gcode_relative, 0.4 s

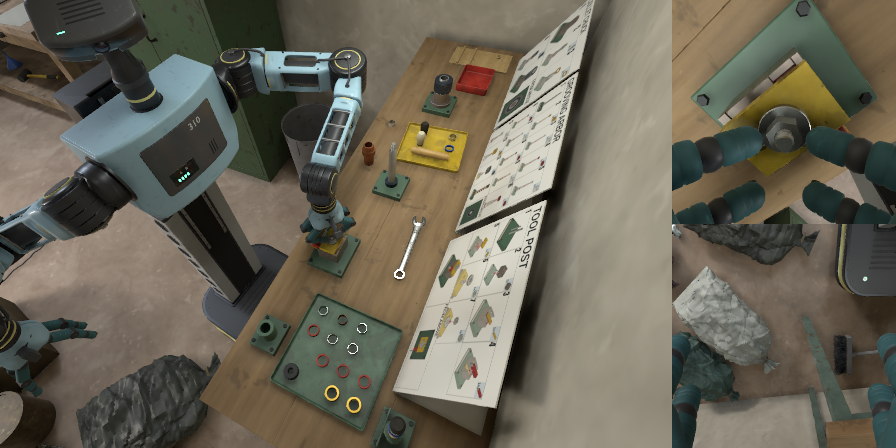R 123 -482 1017, 0 0 -100, 0 100 0, 112, tips 19 -66 131, 19 66 131, -19 66 131, -19 -66 131. L 410 86 932, 0 0 -100, -56 -83 0, 22, tips 19 19 109, 19 -19 109, -19 -19 109, -19 19 109. Base. Camera 763 -299 1741, -36 43 -83, 84 54 -9

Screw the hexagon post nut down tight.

T2 G91 G1 X1.5 Y-15.3 Z-0.1 A0.1 B0.0 C47.8 S21.6
